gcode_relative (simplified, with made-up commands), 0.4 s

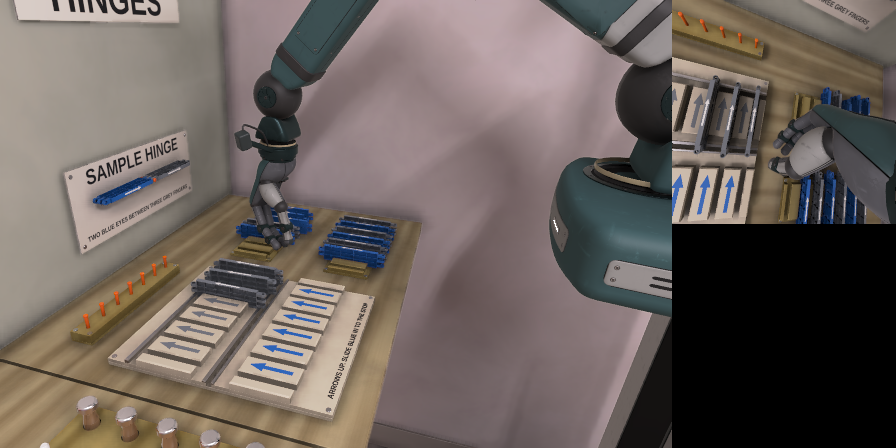R 554 45 74, -54 26 -80, 73 -34 -60, 14, tips 15 32 125, 24 61 125, 6 61 125. Base. Camera 215 647 414, 34 -85 -41, -92 -39 4

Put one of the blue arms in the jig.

G91 G1 X-22.2 Y-22.1 Z-0.5 A-0.1 B0.4 C33.1 S13.7
